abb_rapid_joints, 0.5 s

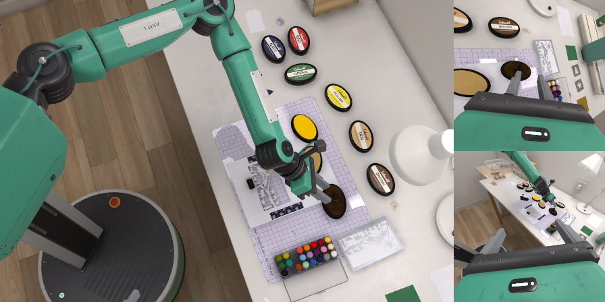R joints 39 29 -21 119 -86 82 -44, 502 -66 1275, -1 89 -45, 96 13 23, 110. L joints 73 57 -100 97 -148 44 102, 701 370 1008, 69 4 -73, 40 -86 33, 35. Torso joints 819. Camera 724 -55 2307, -22 30 -93, 90 43 -7
T_ROB_R: MoveAbsJ [38.5,28.8,-21.5,118.6,-86.0,82.5,-44.2], vmax, fine, tool0;
T_ROB_R: g_MoveTo 110.0;
T_ROB_L: MoveAbsJ [73.1,57.4,-99.9,96.6,-148.3,43.8,101.6], vmax, fine, tool0;
T_ROB_L: g_MoveTo 35.5;
Set_torso [819.3];

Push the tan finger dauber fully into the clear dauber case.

T_ROB_R: MoveAbsJ [38.5,28.8,-21.5,118.5,-86.0,82.5,-44.3], vmax, fine, tool0;
T_ROB_L: MoveAbsJ [73.7,64.3,-103.1,95.2,-138.5,13.4,89.8], vmax, fine, tool0;
